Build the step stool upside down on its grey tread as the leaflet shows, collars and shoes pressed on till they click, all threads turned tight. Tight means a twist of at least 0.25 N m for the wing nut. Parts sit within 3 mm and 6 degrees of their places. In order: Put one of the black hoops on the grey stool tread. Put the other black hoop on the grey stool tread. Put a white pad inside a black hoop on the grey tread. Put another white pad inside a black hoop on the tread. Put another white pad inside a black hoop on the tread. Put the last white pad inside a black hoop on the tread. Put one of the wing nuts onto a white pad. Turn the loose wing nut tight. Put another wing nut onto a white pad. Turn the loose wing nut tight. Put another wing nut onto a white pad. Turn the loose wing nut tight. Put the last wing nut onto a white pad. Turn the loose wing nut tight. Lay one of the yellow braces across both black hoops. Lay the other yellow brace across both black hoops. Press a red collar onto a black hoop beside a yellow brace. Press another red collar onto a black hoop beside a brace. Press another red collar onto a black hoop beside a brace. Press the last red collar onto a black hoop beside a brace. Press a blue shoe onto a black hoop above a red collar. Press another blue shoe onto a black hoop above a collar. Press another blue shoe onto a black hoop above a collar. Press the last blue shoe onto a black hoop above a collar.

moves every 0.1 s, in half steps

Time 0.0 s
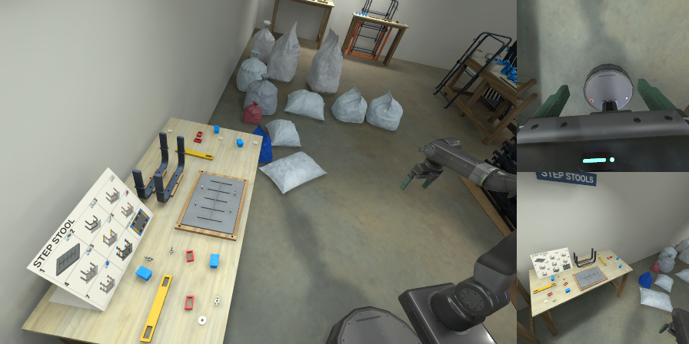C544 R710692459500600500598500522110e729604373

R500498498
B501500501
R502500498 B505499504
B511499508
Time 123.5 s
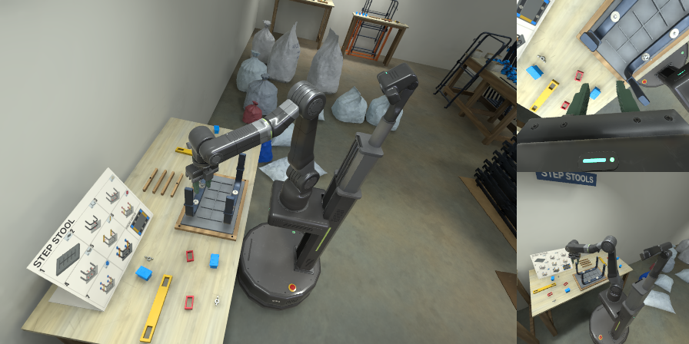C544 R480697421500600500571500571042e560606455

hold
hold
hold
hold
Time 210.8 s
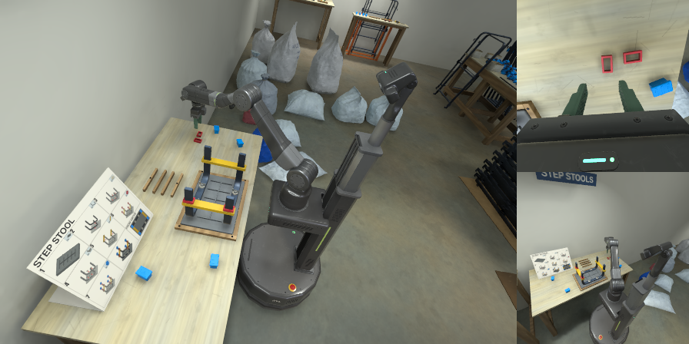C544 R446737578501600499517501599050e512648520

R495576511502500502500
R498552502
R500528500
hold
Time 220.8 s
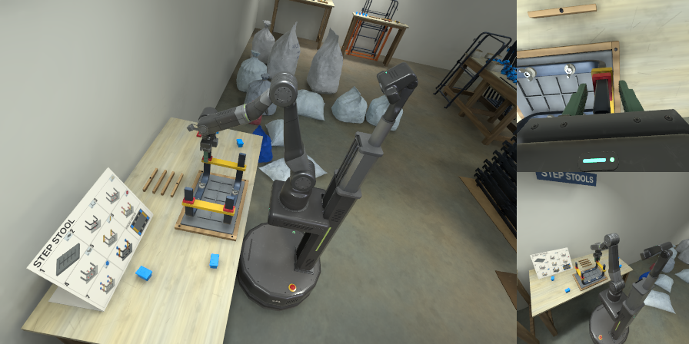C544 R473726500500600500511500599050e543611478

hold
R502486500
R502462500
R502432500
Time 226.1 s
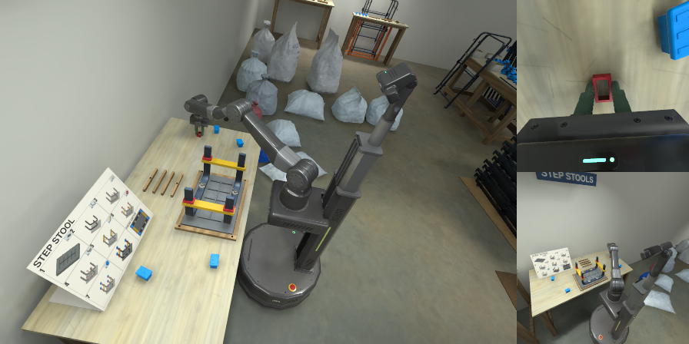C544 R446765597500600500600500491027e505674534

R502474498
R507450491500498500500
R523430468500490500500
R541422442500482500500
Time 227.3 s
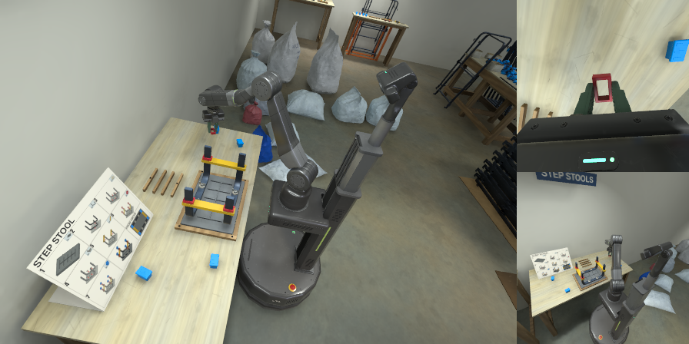C544 R472728559500600500589500545027e532622506

R560440412498454498500
R558442412498454498500
R560444412500452500500
R562444412500452500500
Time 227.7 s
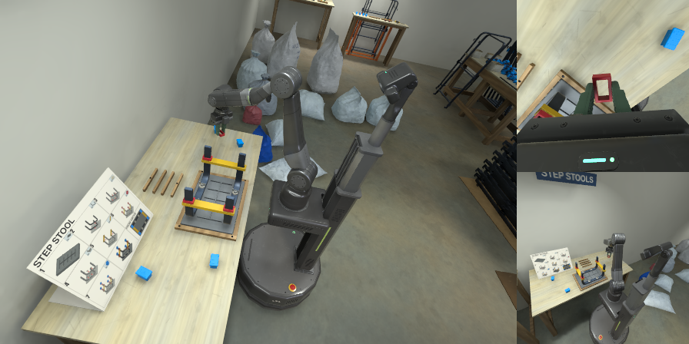C544 R485716540499600500568500573027e549610492

R560442412500454498500
R560444412498456498500
R560446410498458500500
R562446410500460500500
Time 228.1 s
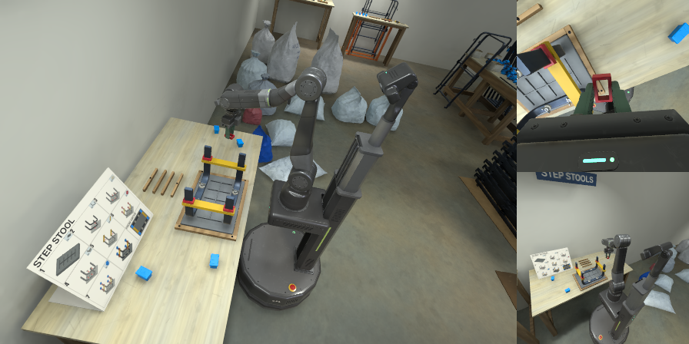C544 R498704521499600500540500592027e570603480

R562448410500464498500
R560454412498466498500
R554464418498472498500
R546476431498480500500
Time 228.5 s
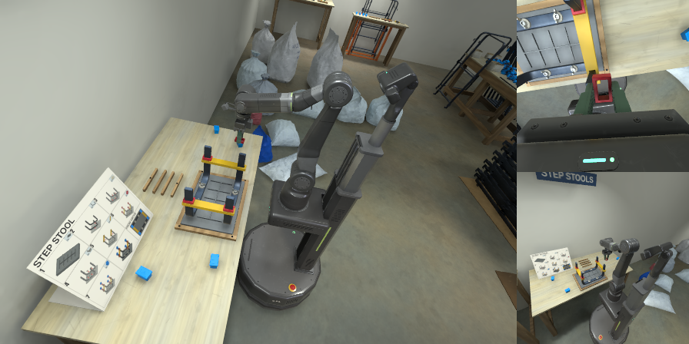C544 R511695502500600500516500599027e592601473

R530496455500488500500
R514512477
R503512490498498498500
hold
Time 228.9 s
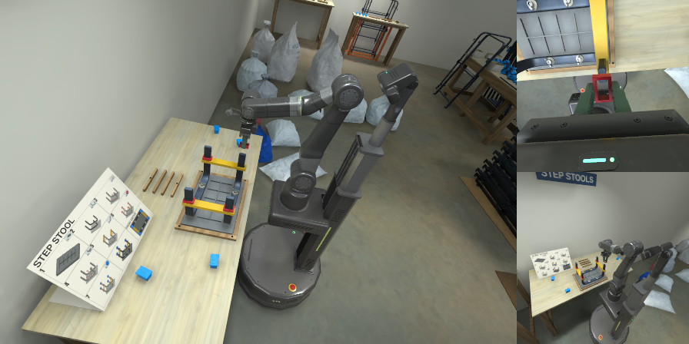C544 R516696495500600500510500600027e598601473

R498500500500500500500
hold
R500502500
R500518500
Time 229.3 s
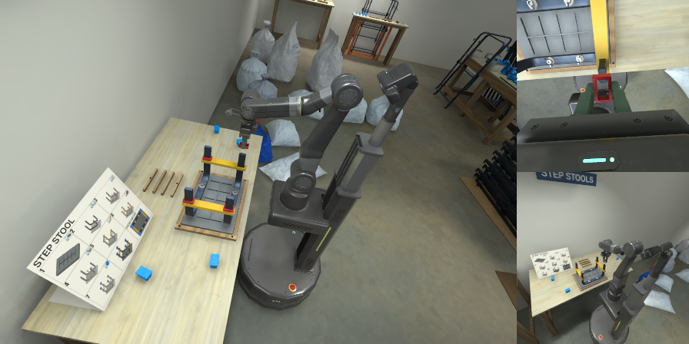C544 R515696495500600500510500600027e597601473

R500536500500502500500
R498542500
R500538500
R500532500
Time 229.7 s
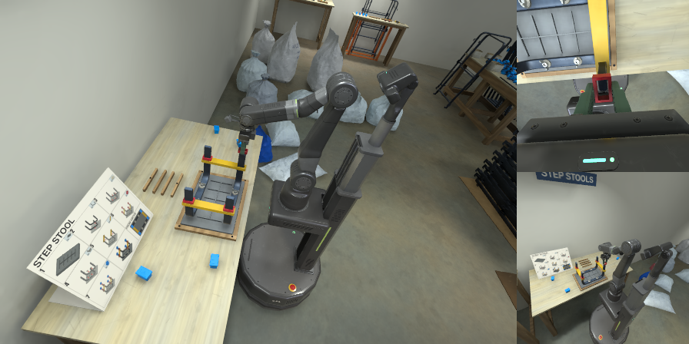C544 R515705495500600500511500599027e593601474

R500528500
R500530500
R500534500
R500544500
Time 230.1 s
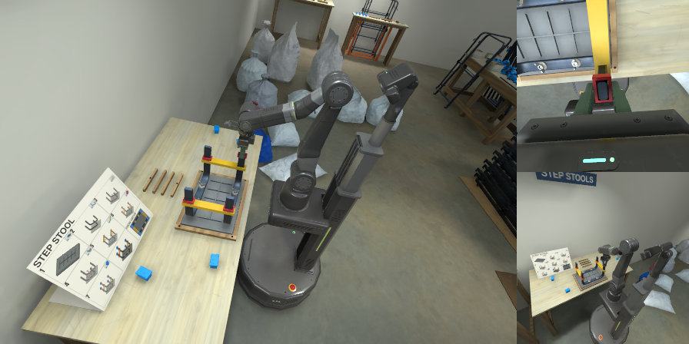C544 R515712495500600500511500599027e589601474

R500554500
R500556500
R500550500
R500538500
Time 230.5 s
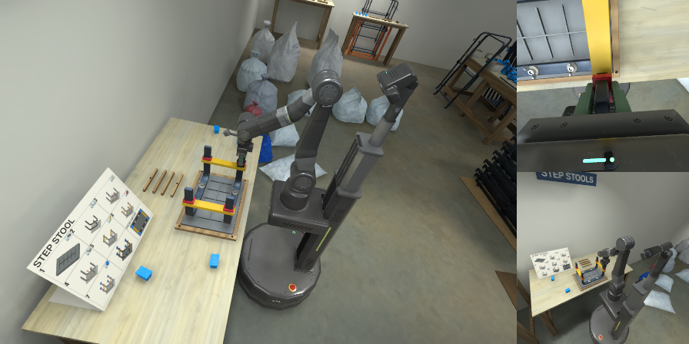C544 R515724495500600500511500599027e580601475

R500526500
R502520498
R502518498
R502520500
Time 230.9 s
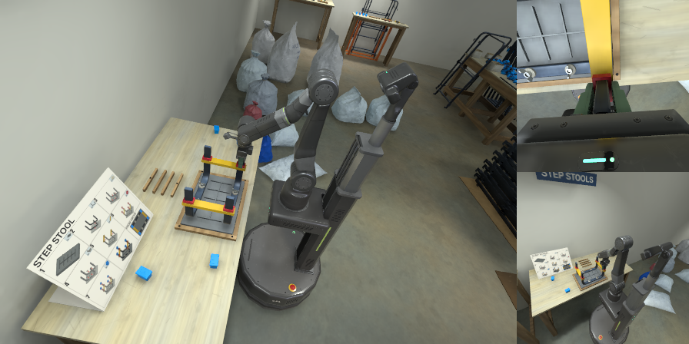C544 R515727495500600500511500599027e576601475

R500526500
R500528500
hold
hold
R500512500
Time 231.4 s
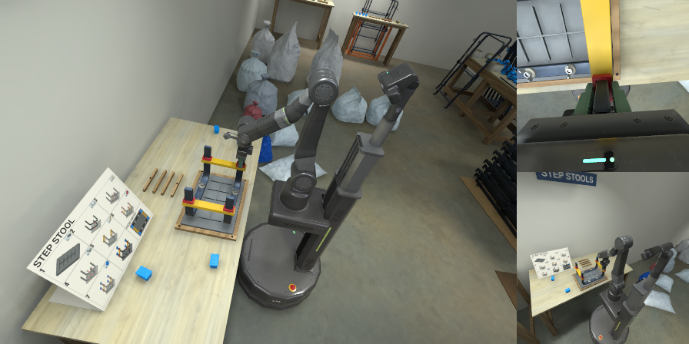C544 R515727495500600500511500599027e575601475

R500498500
R502496500
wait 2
R500494500500500500529
hold
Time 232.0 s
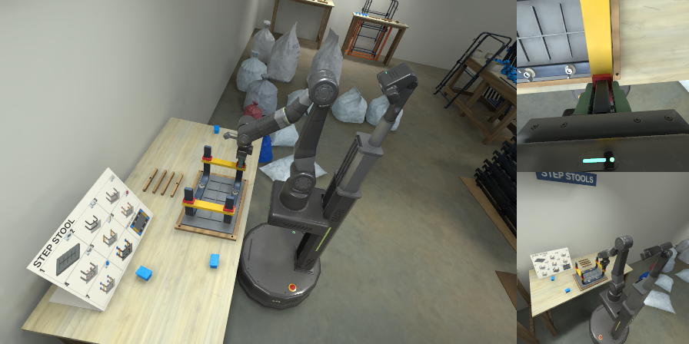C544 R515727495500600500511500599027e576602475

hold
hold
hold
hold
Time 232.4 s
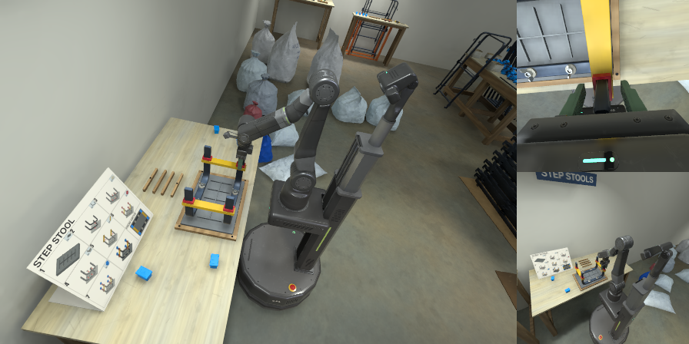C544 R515726495500600500511500599056e577601475

R502488500
R502464500
R502432500
R500402498
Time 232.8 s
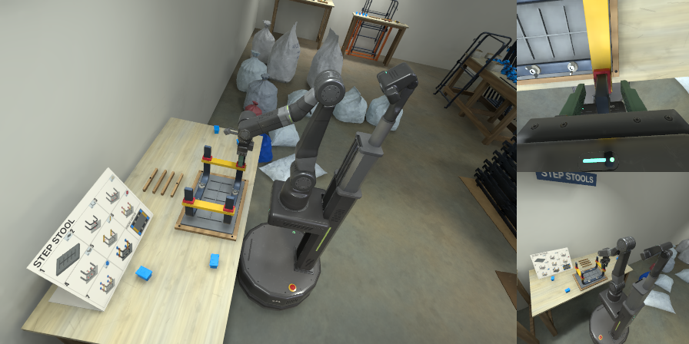C544 R515718495500600500511500599056e584601474

R500406520500504500500
R498436558500512500500
R493474591500522498500
R492508609500530498500
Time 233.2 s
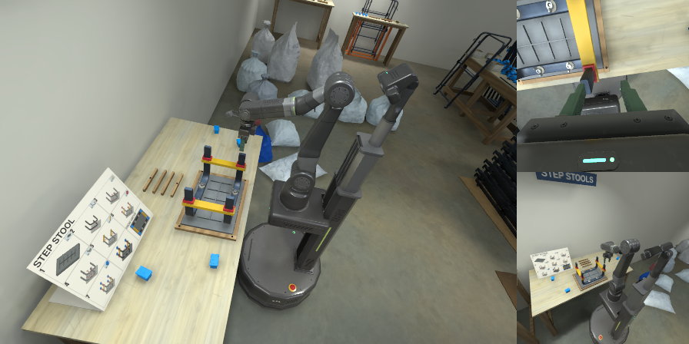C544 R515703506500600500519500598056e589601474

R493528617500538500500
R493536619500542500500
R495540619502544500500
R495544619502544500500
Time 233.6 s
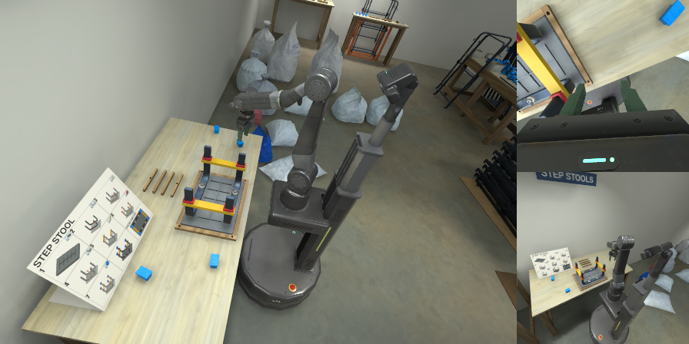C544 R513710532500600499548501588056e573602482

R495546617502546500500
R495548615502546500500
R495550613502544500500
R495554611502542500500
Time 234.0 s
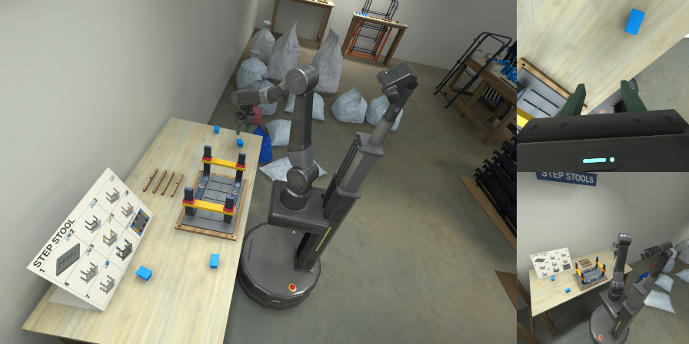C544 R512719553500600499571501570056e559608498

R494560609502540500500
R496566605502536500500
R497572591502528500500
R497574571502520500500
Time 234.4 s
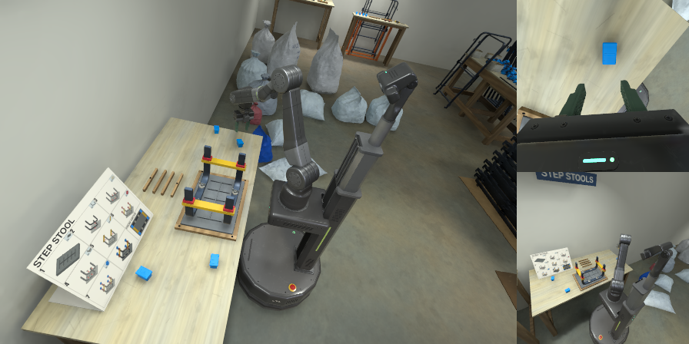C544 R511734579500600499589500546056e548618516

R498566544502514500500
R500550520
R501530506502504500500
R502512502
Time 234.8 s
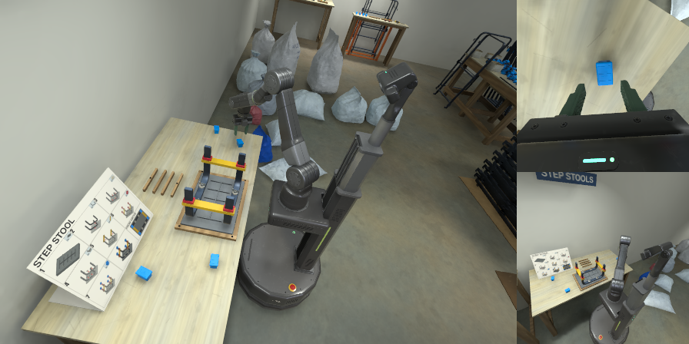C544 R510745585500600500592500540056e543624524

hold
hold
hold
R504522498
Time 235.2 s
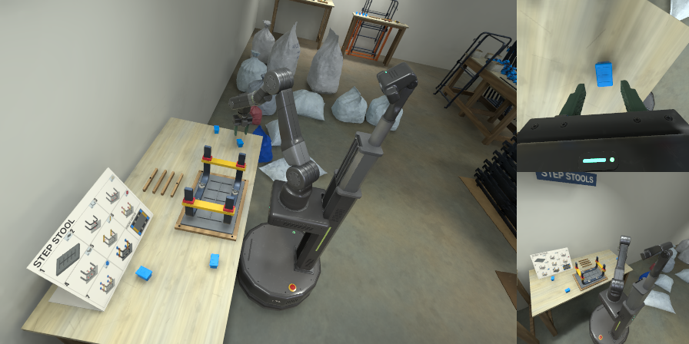C544 R510745586500600500592500540056e543625524

R506548497
R506562499
R504558500
R504550498
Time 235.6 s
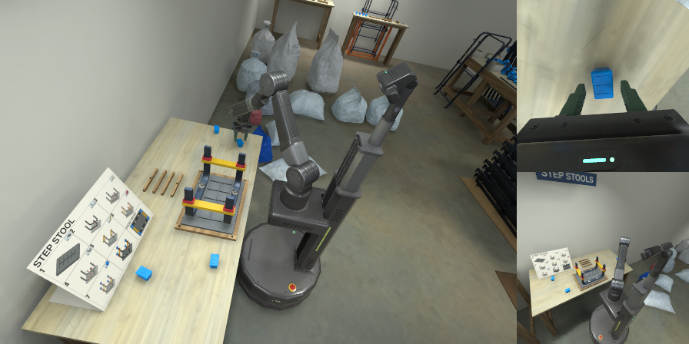C544 R511759586501600500592499540056e539630529

R502536498
R502518498
hold
hold
hold
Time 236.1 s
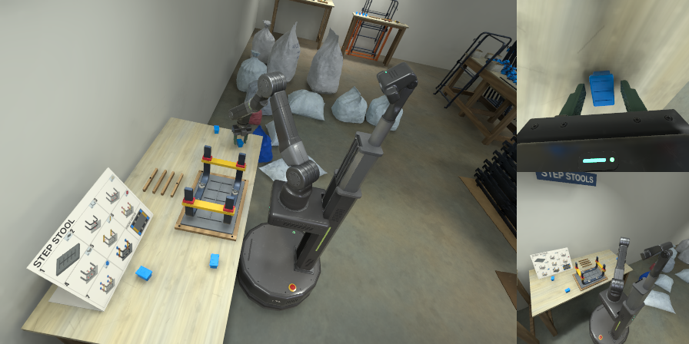C544 R512762586500600500592500540056e537633532

R500498498500500500460
R500498498500500500460
R502498498500500502460
hold
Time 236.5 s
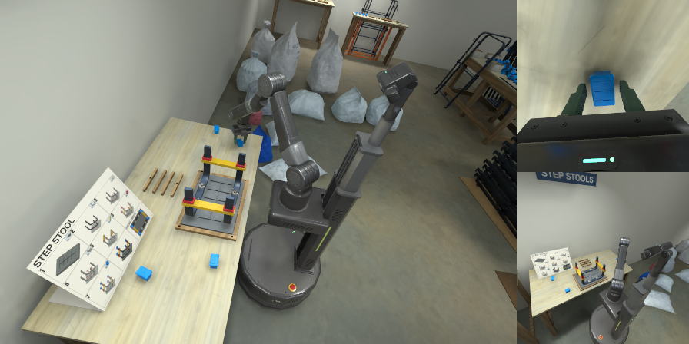C544 R511762585500600500592500540041e537633531

R502498500500500500460
R502498498500500500467
hold
hold
